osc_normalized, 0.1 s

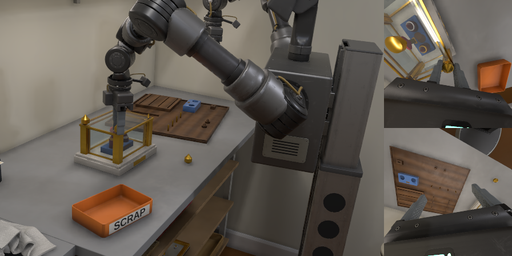R 366 -286 1083, 0 0 -100, -46 89 0, 110. L 523 180 942, 0 -1 -100, -64 77 -1, 27. Base. Camera 47 1338 1423, 20 -91 -35, -97 -25 8

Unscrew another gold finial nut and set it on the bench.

[0.000, 0.000, 0.000, 0.000, 0.000, 0.000, -1.00, -0.001, 0.000, 0.003, 0.000, 0.000, 0.321, 0.67, 0.000, 0.000, 0.000]
